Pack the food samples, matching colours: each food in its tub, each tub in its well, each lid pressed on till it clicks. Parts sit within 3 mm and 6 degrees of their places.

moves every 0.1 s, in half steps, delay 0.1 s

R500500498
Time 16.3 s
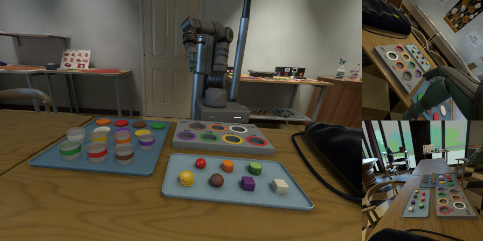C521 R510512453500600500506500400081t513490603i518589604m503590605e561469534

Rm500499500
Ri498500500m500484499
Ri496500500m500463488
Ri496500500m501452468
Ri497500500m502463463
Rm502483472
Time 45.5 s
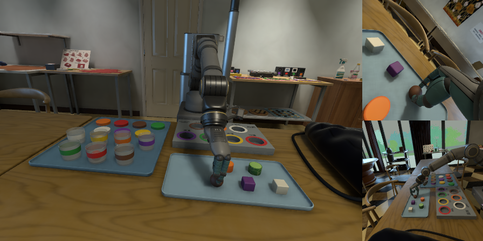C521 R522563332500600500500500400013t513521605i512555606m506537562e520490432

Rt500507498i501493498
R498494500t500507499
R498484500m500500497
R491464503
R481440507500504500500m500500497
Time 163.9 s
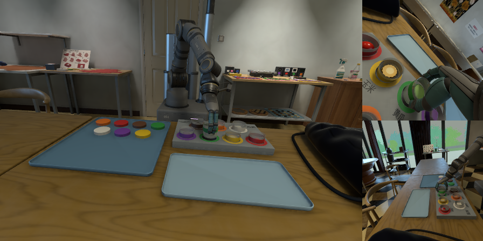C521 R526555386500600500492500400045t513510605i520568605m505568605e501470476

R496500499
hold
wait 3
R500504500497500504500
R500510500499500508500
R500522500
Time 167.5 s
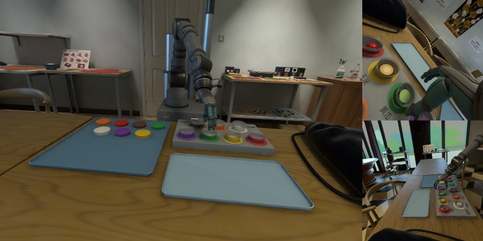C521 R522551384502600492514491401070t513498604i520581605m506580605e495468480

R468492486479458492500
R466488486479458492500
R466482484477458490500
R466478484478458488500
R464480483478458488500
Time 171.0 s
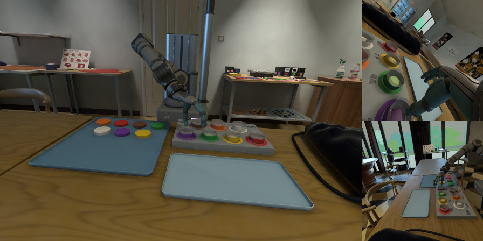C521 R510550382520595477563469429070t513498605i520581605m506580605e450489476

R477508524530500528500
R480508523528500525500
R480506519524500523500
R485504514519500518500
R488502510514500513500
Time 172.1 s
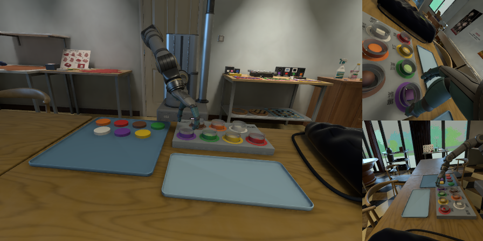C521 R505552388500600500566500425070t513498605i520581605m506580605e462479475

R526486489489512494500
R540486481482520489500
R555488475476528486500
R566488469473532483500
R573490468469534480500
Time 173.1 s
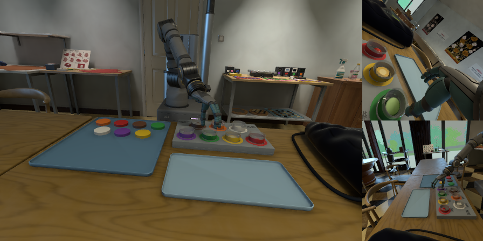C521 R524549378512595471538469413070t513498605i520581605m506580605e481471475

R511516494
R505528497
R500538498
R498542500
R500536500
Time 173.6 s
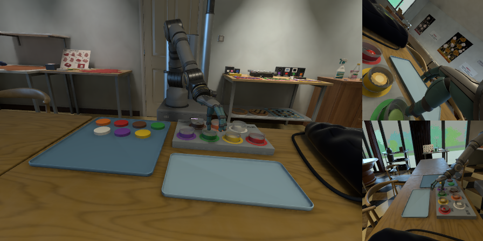C521 R527552376512593464531462413070t513498605i520581605m506580605e487471473

R498524500
hold
hold
R500504500
hold
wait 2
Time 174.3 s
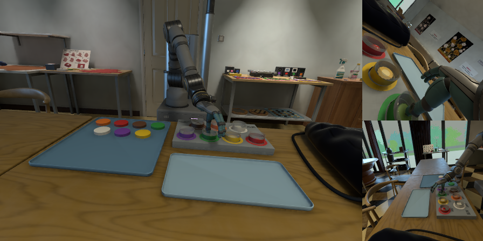C521 R527556376512593465532463413069t512499605i520581605m506580605e487473470

R502504500
R504504501
R508504503t501499500
R508504503
Rt502498499
R504502501t502498499
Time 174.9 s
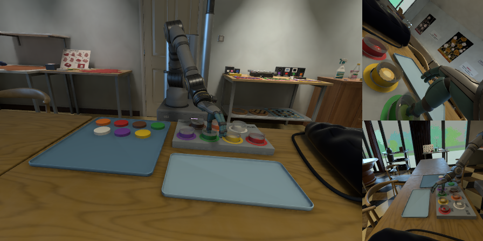C521 R528556377512593465532463413069t511499605i520581605m506580605e488473470

R502492500
R500480500t502498500
R500462500t502498500
R498452500t500500501
R497462504506500501500
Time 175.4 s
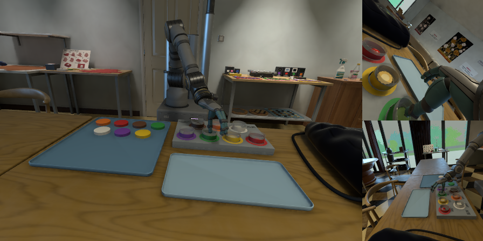C521 R529553377512593464532462413071t514497604i520581605m506580605e488472472

R496478509511500504500
R493494515521500508500
R490504523528500511500
R487508528536500513500
R486508530538500513500
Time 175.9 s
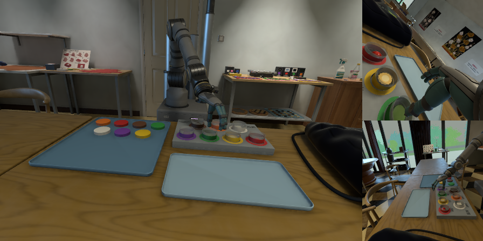C521 R528551380508596475533474409071t513497605i520581605m506580605e490470476

R487506528536500513500
R488506524530500512500
R491506519525500511500
R492504513517500507500
hold
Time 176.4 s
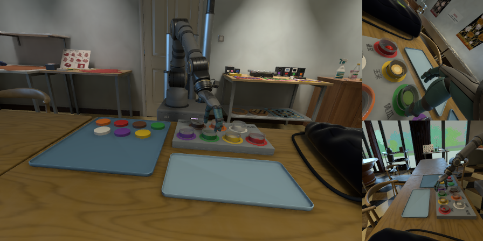C521 R526552385501600496534496406071t513497605i520581605m506580605e494469477

R497500504
hold
R500500500502500500500
hold
R498500500
hold
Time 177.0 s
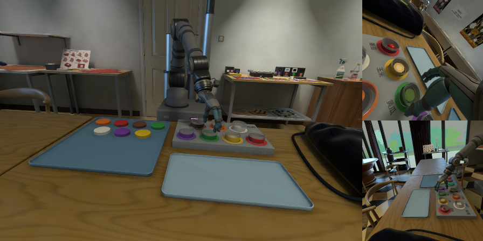C521 R525552386500600500534500406071t513497605i520581605m506580605e494469477

hold
Re492500499
Re480502496
R500500500e471504493
Re465506492
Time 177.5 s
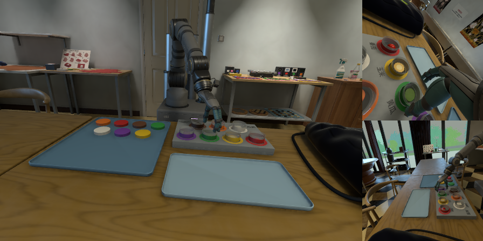C521 R525552386500600500534500406071t513497605i520581605m506580605e493469476

Re461506489
Re457508488
Re453510488
Re452514485
Re448516485
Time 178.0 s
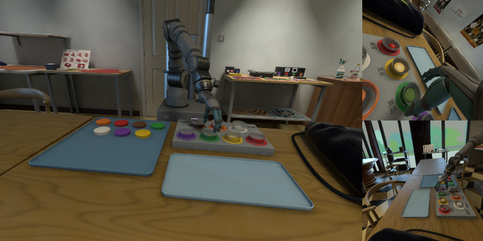C521 R525553386500600500534500406071t513497605i520581605m506580605e486471474

R497494504496502499500e458510495
R496488509494502497500e476500512
R493484525485504495500e504480543
R490482543475506491500e536462580
R485480560466508488500
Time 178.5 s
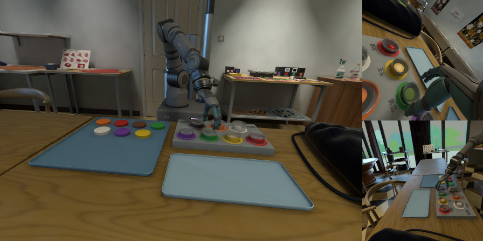C521 R525551388501600495533495406071t513497605i520581605m506580605e480472475

R478486575460510487500
R478492577462510487500e642474637
R479496573464510487500e643496621
R486500556473506491500e614512590
R489506537481504493500e576514552
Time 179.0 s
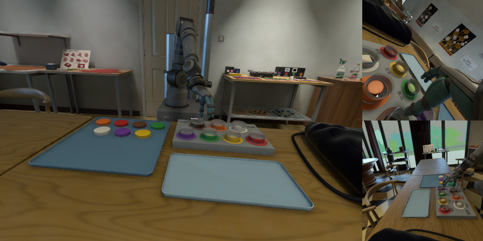C521 R522548401508595470526469408071t513497605i520581605m506580605e500464498

R493514519489502496500e543510518
R495522507e521506496
R495528503e509502481
R498532500e503500472
R498530500e501500474
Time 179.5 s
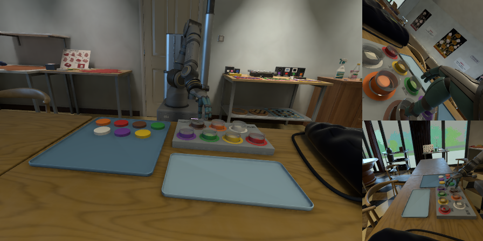C521 R521552405509593464524462410071t513497605i520581605m506580605e510466503

R498522498e500500480
Re498500487
hold
hold
hold
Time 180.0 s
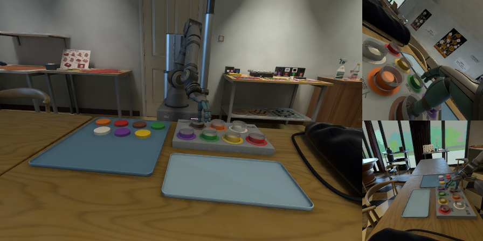C521 R521555404509593464524462410071t513497605i520581605m506580605e510466500

R500500500
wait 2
Re482496497
Rt500501499e461492491
Re445488488
Re442490485
Re448492486
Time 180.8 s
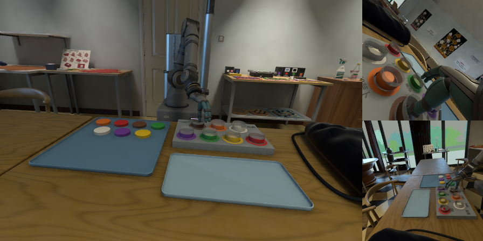C521 R521555404509593464524462410069t513499604i520581605m506580605e506465499

Rt500499500e457496488
hold
Re477498494
hold
hold
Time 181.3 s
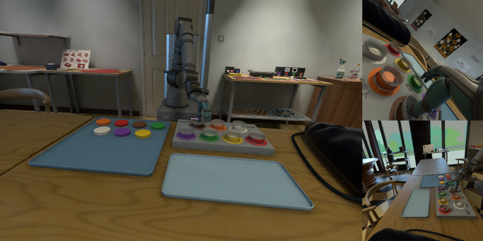C521 R521555404510593464524462410070t513498604i520581605m506580605e498464497

hold
Re490500498
R498500500
hold
hold
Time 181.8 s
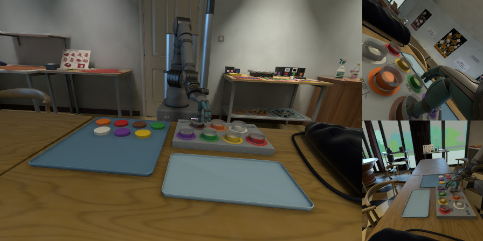C521 R521555405510593464524462410070t513498604i520581605m506580605e496464496

hold
Re492500499
Rt500500501
R498500498
R497500495
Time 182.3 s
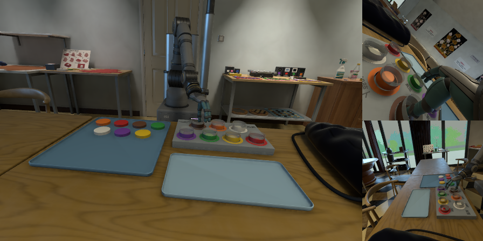C521 R521555405510593464524462410070t513498604i520581605m506580605e495464496

R495500493t500501500
hold
hold
R498498498
R498490498
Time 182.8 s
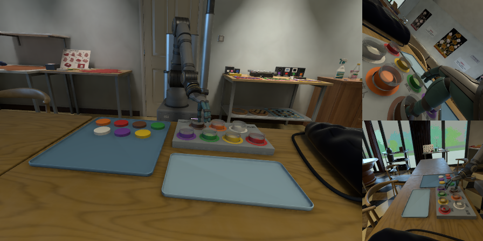C521 R521555404509593464524462410070t513498605i520581605m506580605e495464496

R498480500
R498470500
R500464500e490498531
R498472502506500501500
R497484506513500504500
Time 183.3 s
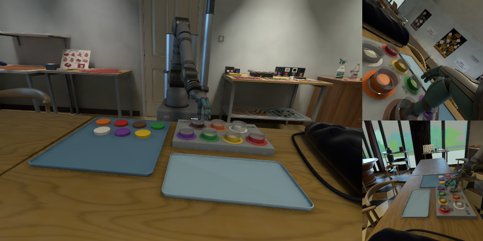C521 R521552404509593464524462410070t513498605i520581605m506580605e495464499

R492498511523500506500
R489504516529500507500
R484508520535502510500
R482508519537502511500
R485508518537502511500
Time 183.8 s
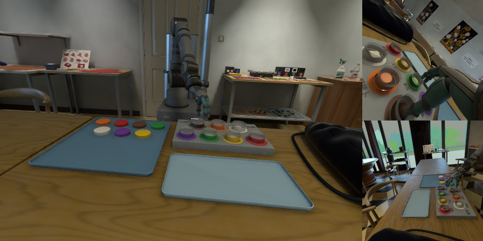C521 R520551407506597477525476406070t513498605i520581605m506580605e492464502

R489508516533500508500
R492506513525500507500
R494504509517498505500
R495504505511500504500
hold
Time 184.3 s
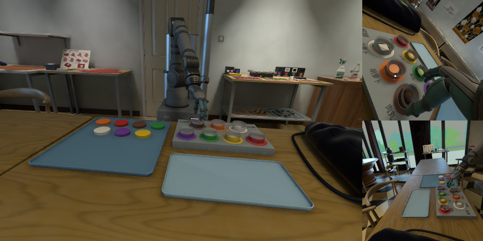C521 R517552410501600497525497403070t513498605i520581605m506580605e490464500

hold
hold
hold
R505494497498500500500
R511490494494502499500
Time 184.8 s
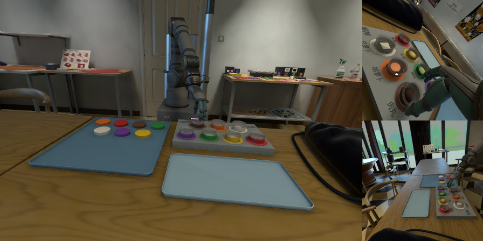C521 R517552411500600500525500403070t513498605i520581605m506580605e490464500

R524486488486506498500
R540488483480508496500
R549490478476510496500
R553492479477510494500
R553492479477510494500
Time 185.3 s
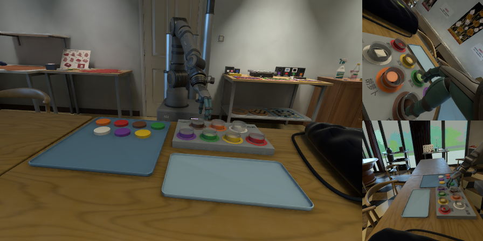C521 R523550408500599489520490403070t513498605i520581605m506580605e492464500

R557492478475510493500
R566488473471512493500
R568486470467512490500
R566486471467510490500
R551494477475508491500
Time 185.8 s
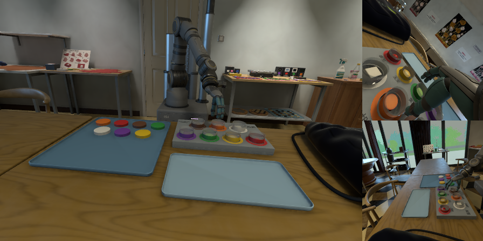C521 R534549402501596472512472405070t513498605i520581605m506580605e497465496

R535504484483506495500
R520516491
R509526497
R502534498
R500542500
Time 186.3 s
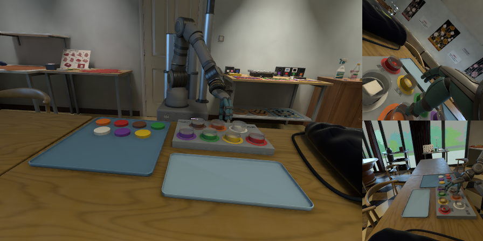C521 R540551400503593463508463407070t513498605i520581605m506580605e500466490

R498538500
R498528500
R498516500
hold
hold
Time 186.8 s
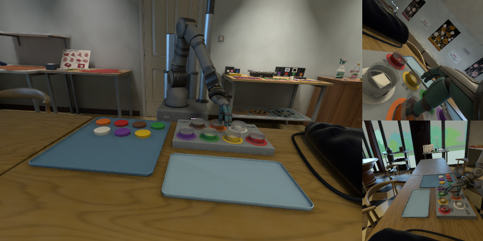C521 R540556400503593463508463408069t513499605i520581605m506580605e502467486

Rt500499500
R498504498498500500500
hold
Rt500498499
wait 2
R496504497
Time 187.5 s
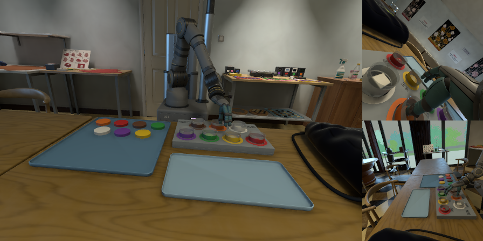C521 R540556400503593463508463408070t513498604i520581605m506580605e502467486

R492504499t499498500
R488504498
R486504498
hold
R492504499
R494496499t498498500
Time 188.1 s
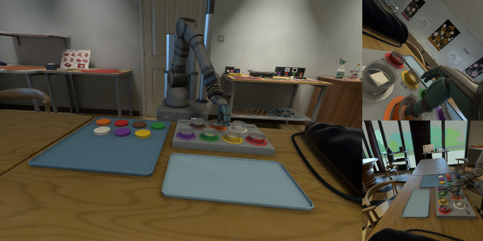C521 R539556399503593463508463408070t514498604i520581605m506580605e501467486

R496484499
R498468500t498498500
R498454500t499500500
R498458502504500501500t501501500
R497474506510500502500
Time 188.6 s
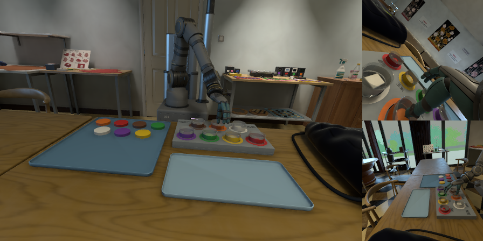C521 R538553399503593463508462408072t511496604i520581605m506580605e500466489

R498490514520500502500t501501500
R496502522528500503500
R495506528534500502500
R494508531540500503500
R497508530538498503500
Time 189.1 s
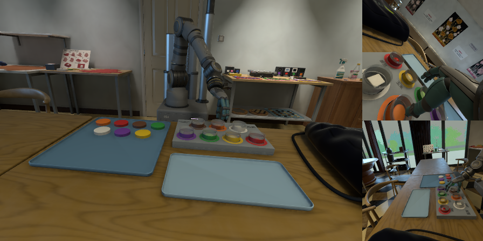C521 R537551403501597475508475404070t513498604i520581605m506580605e499465493

R499508528536498502500
R500506522528498501500
R499506516522498502500
R500504510514500501500
hold
